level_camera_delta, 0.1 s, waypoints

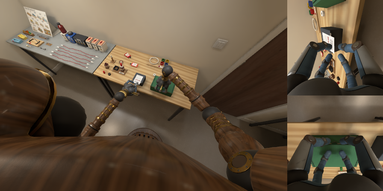R 183 843 497, 2 100 5, -38 -4 92, 49, tips 0 -35 178, 34 0 178, 0 34 179, -33 0 178. L -99 847 538, 32 57 75, 49 58 -65, 36, tips 0 28 179, 27 0 179, 0 -27 179, -28 0 179. Base. Camera 944, 0 90 44, 100 0 0

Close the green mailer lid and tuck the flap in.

R500501500500500500506t500499500i501500500m501507502r497500501 L500500500501501501501t500500500i500500500m500500500r499500501 B500500500
